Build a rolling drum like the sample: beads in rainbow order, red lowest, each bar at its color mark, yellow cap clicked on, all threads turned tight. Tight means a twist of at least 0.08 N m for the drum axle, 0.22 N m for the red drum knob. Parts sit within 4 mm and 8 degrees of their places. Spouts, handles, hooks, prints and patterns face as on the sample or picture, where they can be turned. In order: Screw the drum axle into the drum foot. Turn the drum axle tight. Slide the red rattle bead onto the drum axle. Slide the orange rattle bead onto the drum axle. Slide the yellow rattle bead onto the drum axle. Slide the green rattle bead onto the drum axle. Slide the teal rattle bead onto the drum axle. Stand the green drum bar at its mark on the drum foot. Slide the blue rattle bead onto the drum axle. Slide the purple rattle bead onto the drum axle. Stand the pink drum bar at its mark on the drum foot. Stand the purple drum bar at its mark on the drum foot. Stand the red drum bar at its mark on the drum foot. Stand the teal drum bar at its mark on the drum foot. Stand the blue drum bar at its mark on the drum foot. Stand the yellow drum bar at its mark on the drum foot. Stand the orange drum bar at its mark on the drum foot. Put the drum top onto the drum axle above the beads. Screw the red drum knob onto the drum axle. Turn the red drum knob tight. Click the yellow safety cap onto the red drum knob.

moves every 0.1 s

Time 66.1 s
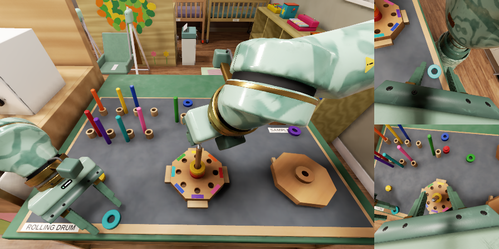C547 R511569310481586547592499538051e593512293 L459600274553579469449501414051e369546254 E500546

R523514540500505500500e520514495 Le500497501
R523523540500505500500
R523525540500504500500
R523526540500505500500
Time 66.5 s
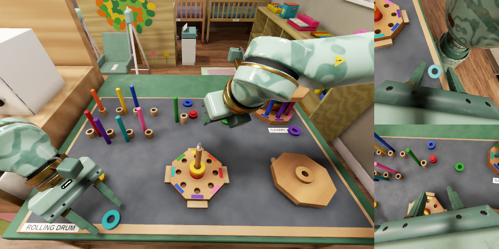C547 R521577328484586548595500532051e601519291 L459600274553579469449501414051e369546254 E500546

R523526540501505500500
R523526540501504500500
R523526540500505500500
R522525538500505500500
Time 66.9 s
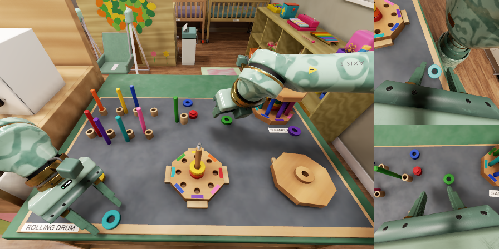C547 R531588346488587548597500525051e604528291 L459600274553579469449501414051e369546254 E500546

R519526534501504500500
R515524525501503499500e498512503
R509520514
R503513506
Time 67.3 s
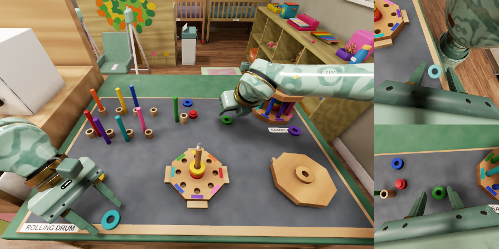C548 R538597357490587549598499521051e603534292 L459600274553579469449500414051e369546254 E500546

hold
hold
hold
R500509500
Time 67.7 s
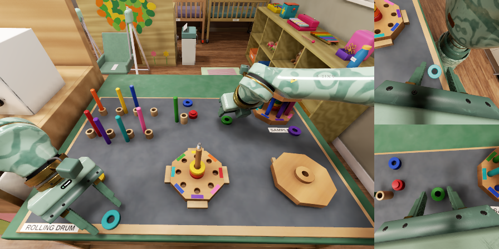C547 R538600358490587549598499521051e603535293 L459600274553579469449500414051e369546254 E500546

R500517500
R500518499
R500513499
R500507499
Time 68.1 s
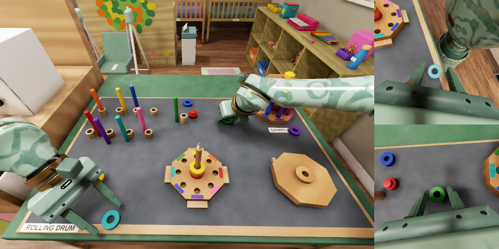C547 R538607358490587549598499521051e602539293 L459600274553579469449500414051e369546254 E500546

hold
hold
hold
R500499500500500501460
R500499500500500501460
